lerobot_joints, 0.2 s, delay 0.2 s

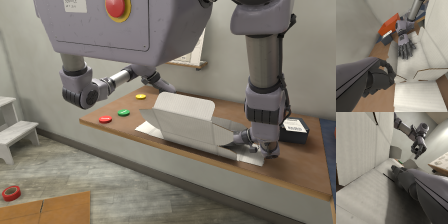R joints 27 7 18 -111 73 47, 449 -105 775, 1 36 -93, 1 93 36, 29, tips 56 104 75, 30 143 97, 5 153 103, -20 145 97, -45 123 84. L joints 9 12 87 -135 78 116, 469 154 922, 1 0 -100, -48 87 0, 0, tips 33 -78 95, 26 -111 121, 5 -40 64, -11 -38 59, -27 -36 54. Torso joints 587. Base. Camera -383 -290 1350, 81 42 -42, 46 -89 2
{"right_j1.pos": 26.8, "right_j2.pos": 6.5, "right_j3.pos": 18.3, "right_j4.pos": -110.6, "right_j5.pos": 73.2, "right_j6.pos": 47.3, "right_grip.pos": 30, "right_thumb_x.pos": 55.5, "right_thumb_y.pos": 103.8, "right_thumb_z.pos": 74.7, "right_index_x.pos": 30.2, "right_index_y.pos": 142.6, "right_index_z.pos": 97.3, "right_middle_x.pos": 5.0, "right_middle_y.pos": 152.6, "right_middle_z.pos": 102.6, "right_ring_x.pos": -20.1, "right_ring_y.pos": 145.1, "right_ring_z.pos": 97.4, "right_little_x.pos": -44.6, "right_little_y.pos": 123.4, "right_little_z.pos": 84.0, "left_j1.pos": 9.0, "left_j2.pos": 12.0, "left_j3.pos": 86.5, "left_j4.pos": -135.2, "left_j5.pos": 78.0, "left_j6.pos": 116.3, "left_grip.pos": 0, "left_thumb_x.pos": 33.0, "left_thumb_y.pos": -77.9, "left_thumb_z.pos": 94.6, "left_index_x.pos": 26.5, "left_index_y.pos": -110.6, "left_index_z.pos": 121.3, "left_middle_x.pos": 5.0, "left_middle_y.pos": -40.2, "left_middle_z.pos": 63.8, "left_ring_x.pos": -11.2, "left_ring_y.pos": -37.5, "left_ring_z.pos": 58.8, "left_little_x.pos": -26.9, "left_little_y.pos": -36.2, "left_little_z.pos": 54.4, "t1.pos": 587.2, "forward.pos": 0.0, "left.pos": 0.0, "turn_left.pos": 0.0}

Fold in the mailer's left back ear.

{"right_j1.pos": 20.9, "right_j2.pos": 10.3, "right_j3.pos": 34.7, "right_j4.pos": -111.7, "right_j5.pos": 79.0, "right_j6.pos": 56.9, "right_grip.pos": 24, "right_thumb_x.pos": 54.9, "right_thumb_y.pos": 103.6, "right_thumb_z.pos": 75.3, "right_index_x.pos": 30.0, "right_index_y.pos": 142.8, "right_index_z.pos": 97.1, "right_middle_x.pos": 4.5, "right_middle_y.pos": 142.6, "right_middle_z.pos": 112.2, "right_ring_x.pos": -20.1, "right_ring_y.pos": 143.3, "right_ring_z.pos": 98.8, "right_little_x.pos": -44.4, "right_little_y.pos": 123.5, "right_little_z.pos": 84.1, "left_j1.pos": 14.7, "left_j2.pos": 10.2, "left_j3.pos": 79.6, "left_j4.pos": -133.5, "left_j5.pos": 87.5, "left_j6.pos": 100.6, "left_grip.pos": 0, "left_thumb_x.pos": 33.4, "left_thumb_y.pos": -78.0, "left_thumb_z.pos": 94.1, "left_index_x.pos": 26.5, "left_index_y.pos": -109.6, "left_index_z.pos": 121.3, "left_middle_x.pos": 5.0, "left_middle_y.pos": -40.6, "left_middle_z.pos": 64.2, "left_ring_x.pos": -11.0, "left_ring_y.pos": -37.6, "left_ring_z.pos": 58.7, "left_little_x.pos": -26.6, "left_little_y.pos": -36.3, "left_little_z.pos": 54.3, "t1.pos": 587.1, "forward.pos": 0.0, "left.pos": 0.0, "turn_left.pos": 0.0}
